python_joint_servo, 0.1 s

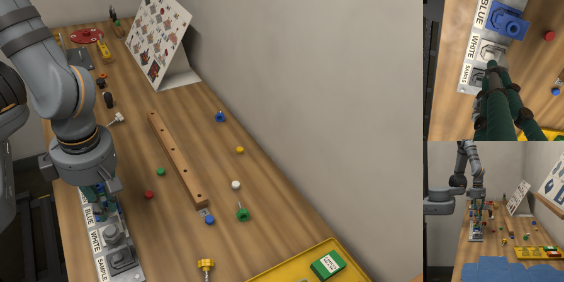R joints -41 99 12 136 -9 37 142, 311 -105 111, 1 0 -100, 49 87 0, 16. Torso joints 784. Base. Camera 318 -529 672, 36 63 -69, 89 -46 4
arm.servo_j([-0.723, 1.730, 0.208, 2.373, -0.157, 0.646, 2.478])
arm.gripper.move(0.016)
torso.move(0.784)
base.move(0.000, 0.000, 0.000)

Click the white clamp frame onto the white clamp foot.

arm.servo_j([-0.723, 1.732, 0.209, 2.376, -0.155, 0.640, 2.478])
arm.gripper.move(0.028)
